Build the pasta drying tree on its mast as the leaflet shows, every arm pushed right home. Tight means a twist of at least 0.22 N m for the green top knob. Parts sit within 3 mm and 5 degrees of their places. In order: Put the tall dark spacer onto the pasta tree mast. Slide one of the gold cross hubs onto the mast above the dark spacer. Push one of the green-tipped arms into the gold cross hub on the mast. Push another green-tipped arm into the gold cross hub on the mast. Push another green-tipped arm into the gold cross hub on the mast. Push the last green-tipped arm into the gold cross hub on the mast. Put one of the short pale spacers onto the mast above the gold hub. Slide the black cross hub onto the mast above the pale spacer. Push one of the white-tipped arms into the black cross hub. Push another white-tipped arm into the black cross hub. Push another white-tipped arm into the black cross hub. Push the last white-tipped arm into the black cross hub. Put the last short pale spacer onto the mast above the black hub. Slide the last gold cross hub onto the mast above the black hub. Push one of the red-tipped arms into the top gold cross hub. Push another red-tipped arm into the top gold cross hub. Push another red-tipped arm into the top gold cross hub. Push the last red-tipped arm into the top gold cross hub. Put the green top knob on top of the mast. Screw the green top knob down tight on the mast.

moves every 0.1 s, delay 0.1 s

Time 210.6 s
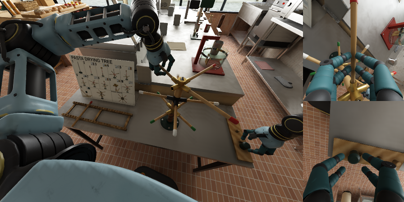C551 R620630287500600500499500600040t519472631i519528631m481528631r481472631e622550214 L512565348532589533577455546005t518510630i519489630m481489630r481510631e419529318

L503500494
L503500494
L503501494
L503501493
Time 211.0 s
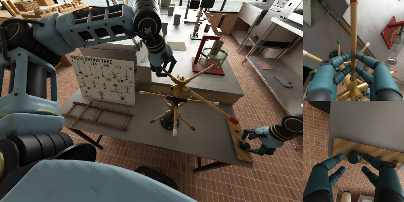C551 R620630287500600500499500600040t519472631i519528631m481528631r481472631e622550214 L513565346532589533577455546005t518510630i519489630m481489630r481510631e420528319

L503500493
L503500493e502495499
L502500494
L502500494
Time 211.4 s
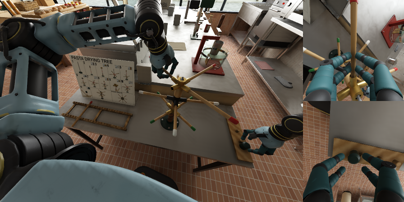C551 R620630287500600500499500600040t519472631i519528631m481528631r481472631e622550214 L514565344532589533577455546005t518510630i519489630m481489630r481510631e421527318

L503500493
L503501493
L503501493
L499499499
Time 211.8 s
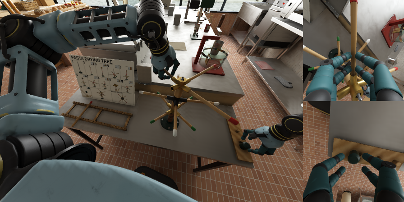C551 R620630287500600500499500600040t519472631i519528631m481528631r481472631e622549214 L515565343532589533576455546005t518510630i519489630m481489630r481510631e422526318

hold
L499499499500500500500t500483492i500530481
hold
hold
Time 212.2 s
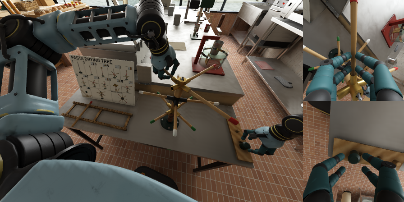C551 R620630287500600500499500600040t519472631i519528631m481528631r481472631e622550214 L515565343532589533577455546005t518510630i519489630m481489630r481510631e421527318

hold
Lt500490496i500518491m500518491r500482491
Lt500499499i500502499m500502499r500498499
L499500499500501500500t500502500i500498500m500498500r500502500
Lt500504500i500496500m500496500r500504500
Lt500504500i500496500m500496500r500504500
L499498499
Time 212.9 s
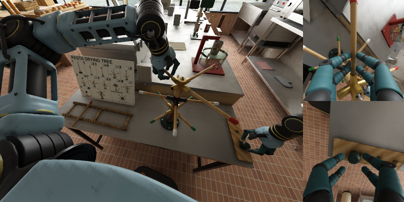C551 R620630287500600500499500600040t519472631i519528631m481528631r481472631e622550214 L515565343533589533577455545012t518514630i519486630m481486630r481514631e421527318

L497494498t500502500r500503500
L492489499t500502500i500498500m500498500r500503500
L482484505499501501500
L472484512498504502500t500502501
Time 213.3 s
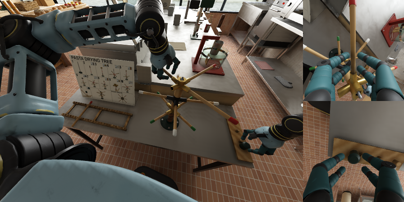C551 R620630287499600500499500600040t519472631i519528631m481528631r481472631e622549214 L514563343533589533577455545017t518517630i519483631m481483630r481517631e419527318

L459497510497507503500m500499501
L449514503496509504500i500499501
L443526496496509504500
L441529493496510505500
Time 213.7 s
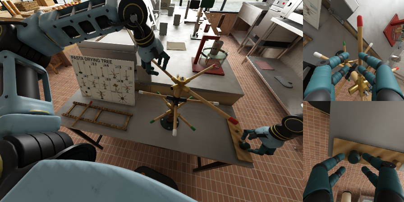C551 R620630287499600500499500600040t519472631i519528631m481528631r481472631e622550214 L500563346532591527582459540020t518519631i519482631m481482631r481518631e407533313

L441530492496510505500
L441530492496510506500
L442531492496510506500
L442531492496510506500
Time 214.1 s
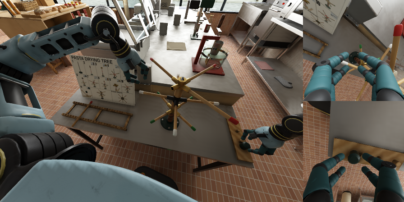C551 R620630287499600500499500600040t519472631i519528631m481528631r481472631e622550214 L479574344530593519588465532021t518519631i519481631m481482631r481518631e393542303

L442531492496510506500
L442531492497510507500
L442531492497511507500
L442531492497511507500
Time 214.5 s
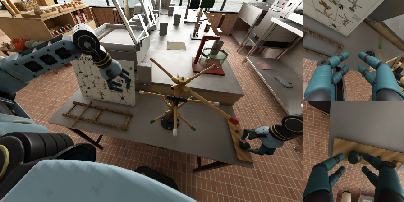C551 R620630287500600500499500600040t519472631i519528631m481528631r481472631e622550215 L459585341526596512594472521021t518519631i519481631m481482631r481518631e383550290

L442530492497510507500e486517463
L442530492498510507500e488517465
L442530492498510506500
L442531492498511507500
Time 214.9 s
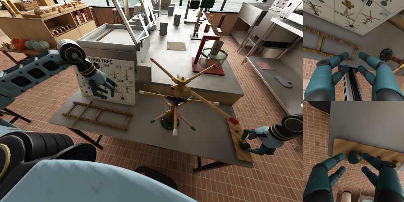C551 R620630287500600500499500600040t519472631i519528631m481528631r481472631e622550215 L439596339520598507597479510021t518519631i519481631m481482631r481518631e378556276

L442531493498510507500
L442531492498511507500
L442530492499510507500e498508475
L442530492499511507500
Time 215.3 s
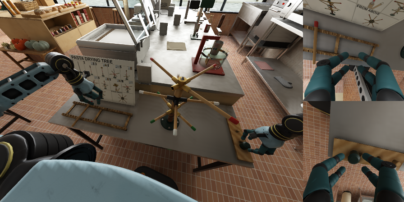C551 R620630287500600500499500600040t519472631i519528631m481528631r481472631e622549215 L418607337514599502599486497021t518519631i519481631m481482631r481518631e376558266

L442530492500510507500
L442531492500511508500
L443531493500510508500e500502487
L446532493500510507500
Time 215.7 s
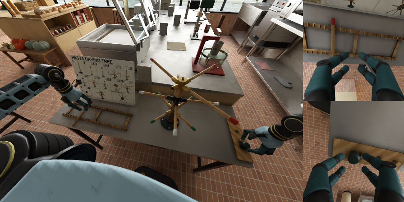C551 R620630287500600500499500600040t519472631i519528631m481528631r481472631e622550215 L398618334507600500599494485021t518519631i519481631m481482631r481518631e376559259

L457536494500508506500
L470538495500506504500
L484533497
L493524498501501502500
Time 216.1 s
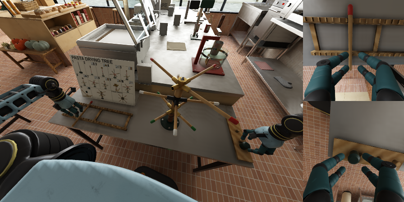C551 R620630287500600500499500600040t519472631i519528631m481528631r481472631e622550215 L384630333501600499597499476021t518519631i519481631m481482631r481518631e376559259

L498513499
hold
L500501499
hold
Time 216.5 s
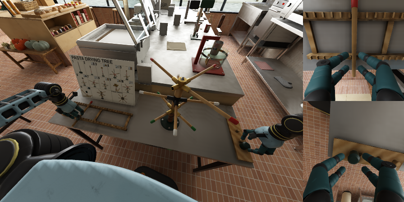C551 R620630287500600500499500600040t519472631i519528631m481528631r481472631e622550215 L383635332500600500597500475021t518519631i519481631m481482631r481518631e376559259

hold
hold
hold
L501499500
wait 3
L501504499
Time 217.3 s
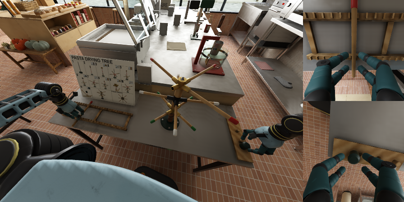C551 R620630287500600500499500600040t519472631i519528631m481528631r481472631e622550215 L383635333500600500597500475021t518519631i519481631m481482631r481518631e376559259

L501508499t500494500i500506500m500506500r500495500e500503501
L501511499e500503502
L500511499t500494500i500506500m500506500r500495500e500502502
L500508499t500494500i500506500m500506500r500495500e500500502
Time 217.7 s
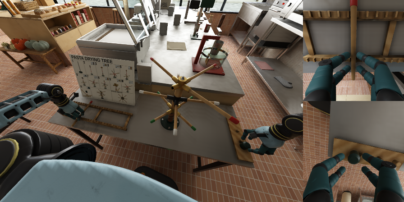C551 R620630287500600500499500600040t519472631i519528631m481528631r481472631e622549215 L383638333500600500597500475010t518513631i519487632m481487631r481514631e376559260

Lt500494500i500506500m500506500r500495500e500500502
Lt500498499i500502499m500502499r500499500
Lt500491495i500514493m500514493r500488494
Lt500483491i500526485m500526485r500476487
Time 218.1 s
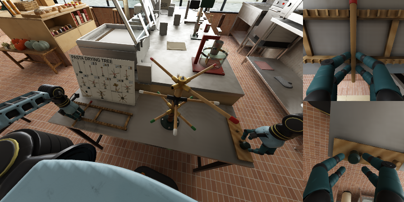C551 R620630287500600500499500600040t519472631i519528631m481528631r481472631e622549215 L383639333500600500597500475007t518511631i519488632m481488632r481512631e376559261

L500499499t500478487i500534478m500533478r500469480
L500493499t500479488i500533479m500532479r500470481
L501485499m500532480
L506472498500496500500t500480489
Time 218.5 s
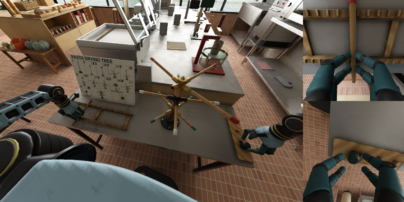C551 R620630287500600500499500600040t519472631i519528631m481528631r481472631e622549215 L383637333500600500597500475005t518510630i519489631m481489631r481511630e376559260

L512463496500492500500e500500489
L521461494500485499500e501503490
L528463493501480499500
L533468493501477500500
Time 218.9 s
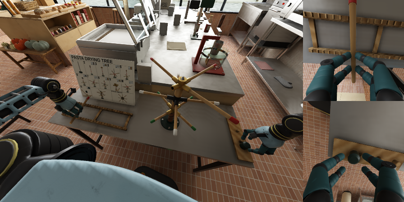C551 R620630287500600500499500600040t519472631i519528631m481528631r481472631e622550215 L389625331500600501600500490005t518510630i519489631m481489631r481511630e376560256

L536471492501476500500
L538473492500476500500
L540475491500476499500e500501506
L541476492501476499500e500502509
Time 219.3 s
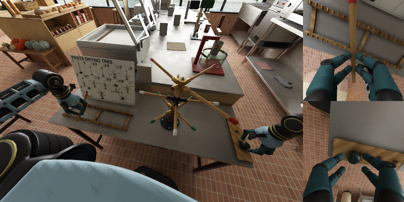C551 R620630287500600500499500600040t519472631i519528631m481528631r481472631e622550215 L402615329499600502598501519005t518510630i519489631m481489631r481511630e376560256

L541477493501476500500e500502514
L541477494501476500500e500501518
L541477494500476500500
L541477495500476499500
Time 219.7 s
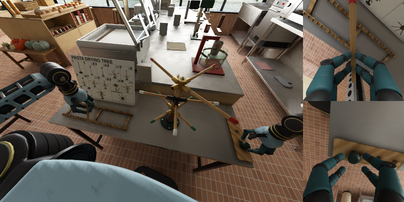C551 R620630287500600500499500600040t519472631i519528631m481528631r481472631e622550215 L417607327498600503588500547005t518510630i519489631m481489631r481511630e376560261

L541477495500476500500
L541477496501476500500
L542477495501476500500
L542477495501476500500
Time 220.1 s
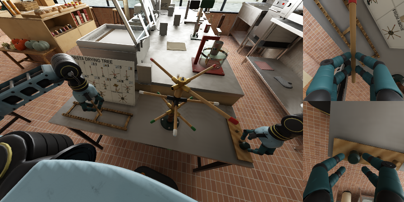C551 R620630287500600500499500600040t519472631i519528631m481528631r481472631e622550215 L431599325496600503571500570005t518510630i519489631m481489631r481511630e377557273

L543477494500476500500
L544477493500476500500
L544477491500476500500
L544477489500476500500
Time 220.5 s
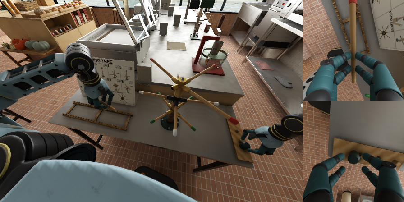C551 R620630287500600500499500600040t519472631i519528631m481528631r481472631e622550215 L446591323494600503548500588005t518510630i519489631m481489631r481511630e382551288

L543476487500476500500
L543477486500476500500
L542477486500476500500e533474537
L541477486500476500500
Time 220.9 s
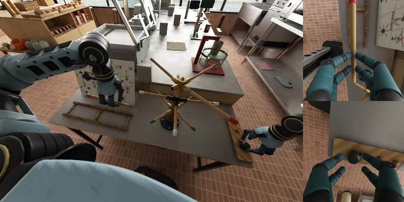C551 R620630287500600500499500600040t519472631i519528631m481528631r481472631e622550215 L461583318492600502520500598005t518510630i519489631m481489631r481511630e392543302

L540476486500476500500
L540477486500476500500
L540477487500476500500
L540477488499476500500
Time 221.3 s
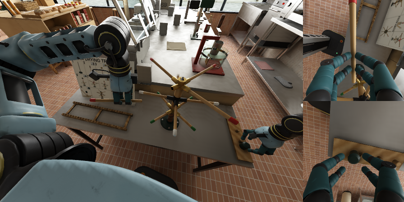C551 R620630287500600500499500600040t519472631i519528631m481528631r481472631e622550215 L475575314491600500491499600005t518510630i519489631m481489631r481511630e405533312

L540477489499476500500e540474515
L540477489499476500500e540474511
L540477490500476500500e540474507
L540480492500478500500
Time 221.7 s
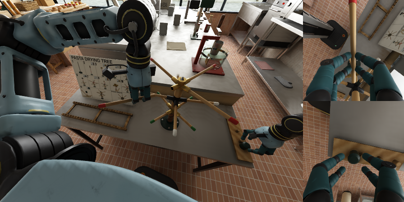C551 R620630287500600500499500600040t519472631i519528631m481528631r481472631e622549215 L489567310490599497462499593005t518510630i519489631m481489631r481511630e419524316

L539485495500480499500
L532494500499486499500t500481490i500533478
L522501504499492499500
L511504504500497499500
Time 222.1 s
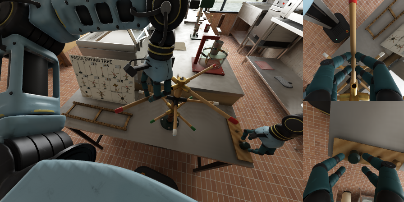C551 R620630287500600500499500600040t519472631i519528631m481528631r481472631e621549215 L501563309490599494445500584005t518510630i519489631m481489631r481511630e431519318

L504502502
L500500500
hold
hold
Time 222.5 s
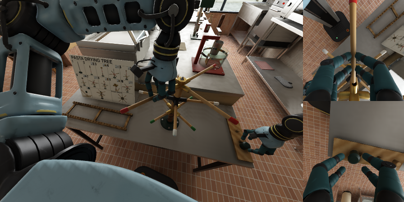C551 R620630287500600500499500600040t519472631i519528631m481528631r481472631e622549214 L503564310491599494445500583005t518510630i519489631m481489631r481511630e432519318

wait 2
L498500500
hold
L497500499
L498500499
hold
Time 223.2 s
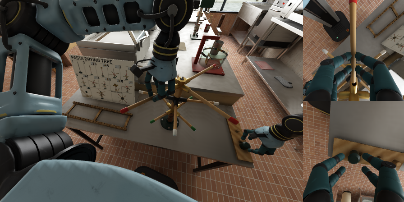C551 R620630287500600500499500600040t519472631i519528631m481528631r481472631e622549214 L502564310491599494445500583005t518510630i519489631m481489631r481511630e431519318

hold
L499500500
L501500502500501500500
L502500504
L503500504
L504500504
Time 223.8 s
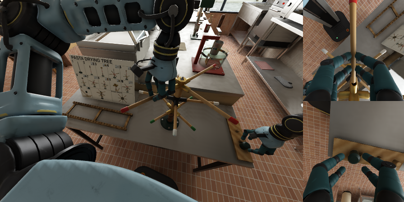C551 R620630287500600500499500600040t519472631i519528631m481528631r481472631e622549214 L503564311491599494445500584005t518510630i519489631m481489631r481511630e432520318

L504500503
L505501503
L504501503
L504501503
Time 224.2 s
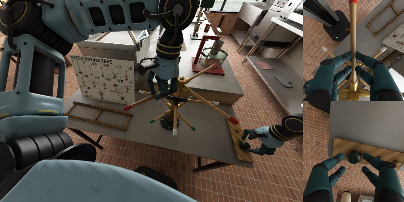C551 R620630287500600500499500600040t519472631i519528631m481528631r481472631e622549214 L505564312491599494446500584005t518510630i519489631m481489631r481511630e434520319

L504500504
L504500504
L504500503
L504501503
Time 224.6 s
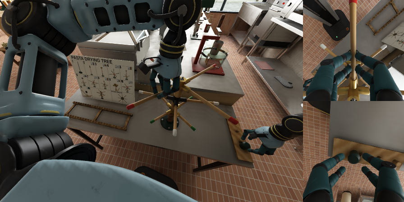C551 R620630287500600500499500600040t519472631i519528631m481528631r481472631e622549214 L507565314491599494445500584005t518510630i519489631m481489631r481511630e436520319

L505501503
L505500503
L504500503
L504500503
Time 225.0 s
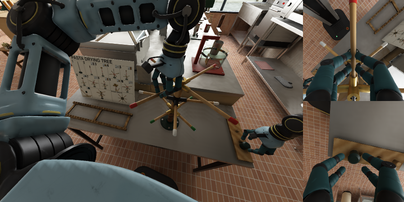C551 R620630287500600500499500600040t519472631i519528631m481528631r481472631e622549214 L509565315491599494446500584005t518510630i519489631m481489631r481511630e438520319

L504501503
L504500503
L499500500
hold
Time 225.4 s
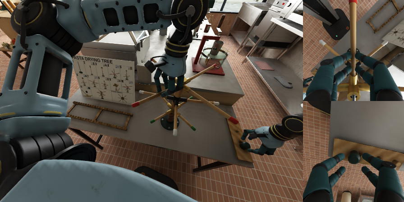C551 R620630287500600500499500600040t519472631i519528631m481528631r481472631e622550215 L511565316491599494446500584005t518510630i519489631m481489631r481511630e440520320

hold
hold
hold
hold
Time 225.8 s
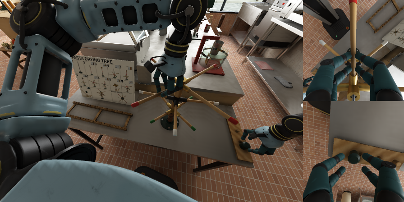C551 R620630287500600500499500600040t519472631i519528631m481528631r481472631e622549215 L510565316491599494446500584005t518510630i519489631m481489631r481511630e439520319

R499503500 Lt500484492i500529482m500528483r500474485
R499508501 Lt500493497i500513494m500513494r500489495
R499514501 L500499499500501500500t500501500i500499500m500499500r500501500
R499518500t500506500i500494500m500494500r500506500 Lt500503500i500497500m500497500r500503500
R499517499t500512500i500488500m500488500r500512500 Lt500504500i500495500m500495500r500504500
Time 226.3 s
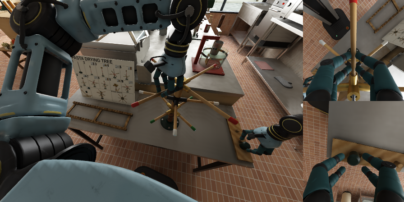C551 R620633288500600500499500600039t519472631i519528631m481528631r481472631e622550216 L510565316491599494446500584008t518512631i519487631m481488631r481513631e439520319

R499514499t500512500i500488500m500488500r500512500 L499499500t500506500i500494500m500493500r500506500
R499508499500500499500t500505498i500493498m500493498r500507498 L498494499m500495500
R499503499t500515494i500478491m500478491r500523491 L495487497500499499500i500497500
Rt500517492i500475488m500475488r500525488 L489475494i500499500
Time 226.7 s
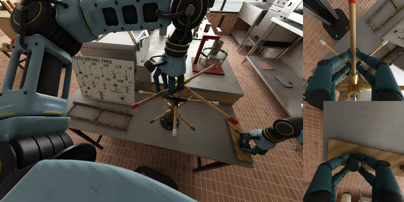C551 R620638287500600500499500600017t519484630i519516630m481516630r481484630e621551217 L510564316491599495446500584020t518518631i519482631m481482631r481518631e439519319

Rt500514495i500481492m500480491r500520491 L481469491
Rt500513495i500480491m500479491r500520491 L466480495
Ri500481491 L452499501501500499500
Rm500480491 L444516508
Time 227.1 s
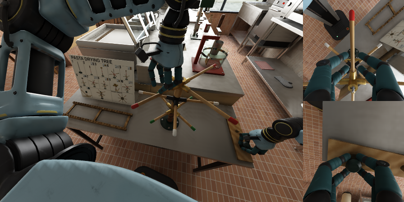C551 R620639287500600500499500600011t519487629i519513629m481513630r481487630e621551218 L502556314492600495446500584021t518518631i519481631m481481631r481519631e429519317

Rt499512495m500481491r500519491 L441524513501500499500
Rt499511495i500482492r500518491 L441528514501500499500
L442529514501500499500
Rt499511496i500483493m500482492r500517492 L443530514501500499500
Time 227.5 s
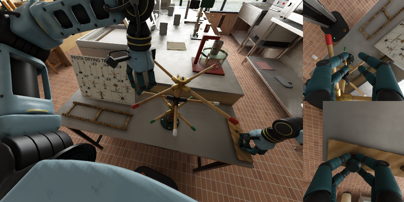C551 R620638287500600500499500600011t519487629i519513629m481513630r481487630e622551217 L483564319495600496445500584021t518518631i519481631m481481631r481519631e409529313

R499498499 L443530514501500499500
R499492499 L442530514501500499500
R499484500500499500500 L442529514501500499500
R499470499500496500500 L442529514502500499500
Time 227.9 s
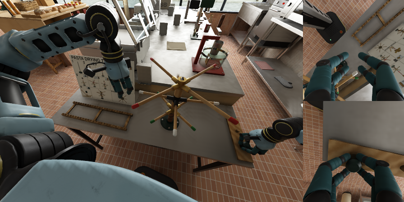C551 R620637287500600500499500600011t519486630i519513630m481514630r481487630e622551217 L463575324498600497445501584021t518518631i519481631m481481631r481519631e392541302

R499459499500492500500 L443529513
R500453499500486500500m500482491 L446528512502501500500
R500453500500481500500i500483492 L452525511501500500500
R500455500499477500500t499511496m500483492 L463519509501500500500
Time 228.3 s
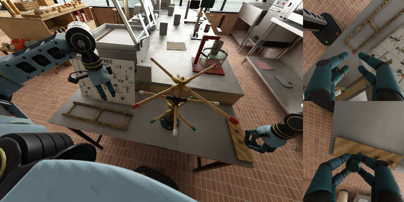C551 R620623287500600500487500599011t519486630i519513630m481514630r481487630e622549212 L444585329500600499446501584021t518518631i519481631m481481631r481519631e382550288

R500456500499476500500t499510496e499488498 L475512506501500500500
R500455499499476500500 L487507503
R500455499500476500500i500484493r500516492
R500455499500476500500 L498500499
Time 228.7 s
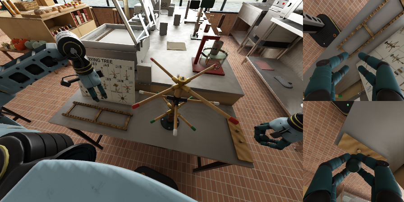C551 R620608288500600500460500592011t519486630i519513630m481514630r481487630e622545211 L436589332500600499446501584021t518518631i519481631m481481631r481519631e380552283

R500455499500476500500
R500455499499476500500
R499455499499476500500 L500500499
R499455500499476500500
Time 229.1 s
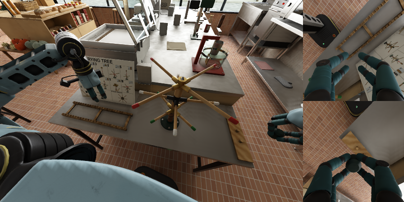C551 R620592287500600501435500576011t519486630i519513630m481514630r481487630e621542211 L436589332500600500446500584021t518518631i519481631m481481631r481519631e380553283

R500455500499476500500
R499455499500476500500
R500455499500476500500e497484508
R499456499500476500500
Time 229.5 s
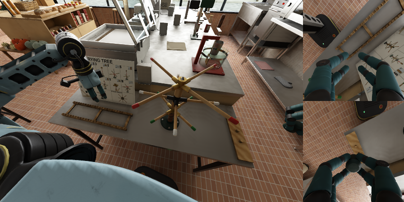C551 R620576288500600500416500554011t519486630i519513630m481514630r481487630e621538213 L436589332500600500446500584021t518518631i519481631m481481631r481519631e380552283

R499456500500476500500
R496459500500476500500
R494462501500476499500
R490466503500476499500
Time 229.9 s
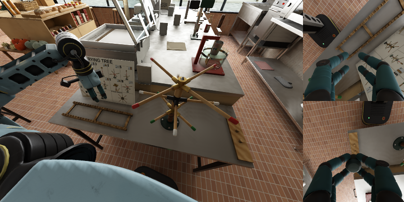C551 R619561288499600500404499527011t519486630i519513630m481514630r481487630e619533217 L436589332500600500446500584021t518518631i519481631m481481631r481519631e380552283

R487469505500477499500
R482474506500477500500
R479478507499477500500e492482513
R475483509500476500500e491480512
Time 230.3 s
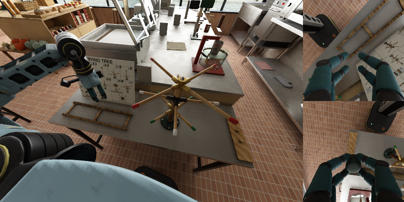C551 R615551290500600500400500498011t519486630i519513630m481514630r481487630e618528221 L436589332500600500446500584021t518518631i519481631m481481631r481519631e380552283

R472486511500476500500e491482513
R467490512500476500500e491486515
R464494513500476500500
R461497514500477500500
